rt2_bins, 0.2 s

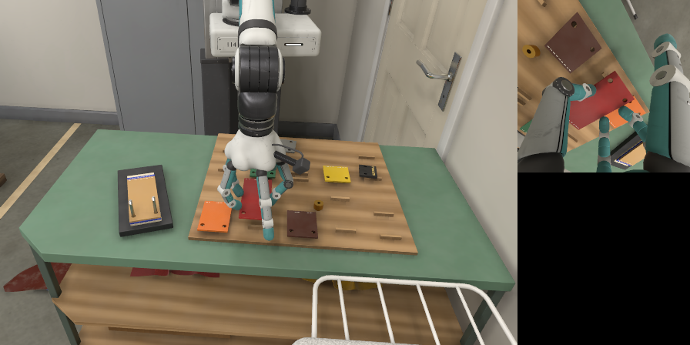R 734 -44 68, 0 0 -100, -18 -98 0, 51, tips 0 -33 145, 102 -33 138, 19 28 145, -19 28 146, -103 -33 138. Base. Camera 1319 -119 540, -81 12 -57, 12 99 3

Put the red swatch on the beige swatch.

0 122 99 155 128 128 130 197 128 128 128 125 129 130 128 128 128 128 128 128 130 128 129 128 128 128
